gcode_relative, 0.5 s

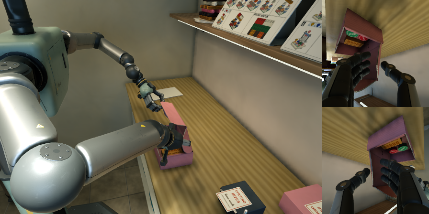R 557 -155 184, 47 57 -67, -83 55 -11, 24, tips 0 -22 145, 23 20 147, 0 20 147, -23 20 147. L 538 156 182, 55 -51 -66, 75 65 12, 24, tips 0 22 145, 23 -20 147, 0 -20 147, -23 -20 147. Base. Camera 362 -781 730, 16 85 -50, 98 -19 0

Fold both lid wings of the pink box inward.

T1 G91 G1 X23.7 Y14.4 Z-21.1 A0.0 B0.7 C0.3 S1.6
T1 M100 (thumb) 0.0 7.8 -0.5
T1 M100 (index) 0.0 -8.1 -0.4
T1 M100 (middle) 0.0 -9.7 -0.4
T1 M100 (ring) 0.0 -8.3 -0.4
T2 G91 G1 X24.7 Y-12.2 Z-20.0 A0.0 B0.6 C-0.2 S7.6
T2 M100 (thumb) 0.0 -5.2 0.5
T2 M100 (index) 0.0 8.2 0.1
T2 M100 (middle) 0.0 7.5 0.1
T2 M100 (ring) 0.0 8.5 0.1
